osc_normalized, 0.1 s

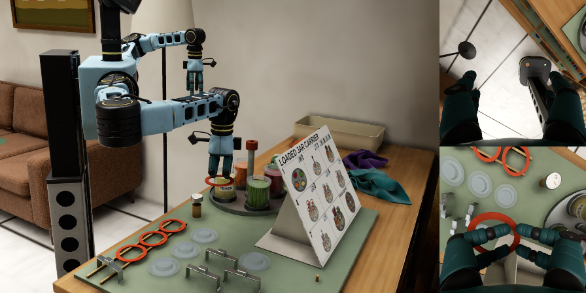R 345 -348 182, 0 -1 -100, 30 95 -1, 6, tips 19 -10 109, 19 12 109, -19 12 109, -19 -12 109. L 363 324 310, 0 0 -100, 0 -100 0, 112, tips 19 66 131, 19 -66 131, -19 -66 131, -19 66 131. Base. Camera 131 -1351 611, 19 93 -31, 98 -19 3

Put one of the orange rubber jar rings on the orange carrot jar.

[0.057, 0.141, 0.030, 0.000, 0.000, 0.000, 1.00, 0.000, 0.000, 0.000, 0.000, 0.000, 0.000, 0.000, 0.000, 0.000, 0.000, 0.000, 0.000, 0.002, 0.002, -0.001, 0.000, 0.000, 0.000, -1.00, 0.000, 0.000, 0.000, 0.000, 0.000, 0.000, 0.000, 0.000, 0.000, 0.000, 0.000, 0.000, 0.000, 0.000, 0.000]
